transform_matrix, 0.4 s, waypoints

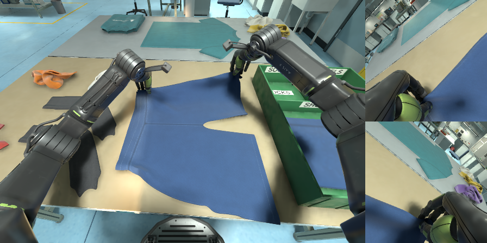R 693 -230 895, 8 0 -100, 100 -2 8, 0, tips 19 46 121, 26 59 126, 4 54 123, -13 53 122, -27 54 110. L 623 143 852, 5 1 -100, -100 -7 -5, 0, tips 16 -45 122, 16 -60 125, 4 -57 125, -12 -53 122, -27 -55 109. Base. Head 0 50. Camera 101 -1 1274, 64 0 -77, 0 -100 0
right matrix: 0.023 0.997 0.076 0.693 1.000 -0.023 -0.001 -0.230 0.001 0.076 -0.997 0.895; gripper: 0.000; thumb: 0.019 0.046 0.121; index: 0.026 0.059 0.126; middle: 0.004 0.054 0.123; ring: -0.013 0.053 0.122; little: -0.027 0.054 0.110
left matrix: 0.072 -0.996 0.052 0.623 -0.997 -0.072 0.010 0.143 -0.007 -0.053 -0.999 0.852; gripper: 0.000; thumb: 0.016 -0.045 0.122; index: 0.016 -0.060 0.125; middle: 0.004 -0.057 0.125; ring: -0.012 -0.053 0.122; little: -0.027 -0.055 0.109
base: 0.000 0.000 0.000
head: 0.001 0.872

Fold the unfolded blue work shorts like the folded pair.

right matrix: 0.032 0.993 0.109 0.672 0.999 -0.032 -0.002 -0.228 0.002 0.109 -0.994 0.933; thumb: 0.020 0.072 0.106; index: 0.020 0.039 0.116; middle: 0.005 0.049 0.121
left matrix: 0.044 -0.995 0.087 0.618 -0.999 -0.043 0.009 0.143 -0.005 -0.087 -0.996 0.865; thumb: 0.020 -0.072 0.106; index: 0.020 -0.040 0.117; middle: 0.005 -0.047 0.120; ring: -0.012 -0.052 0.122
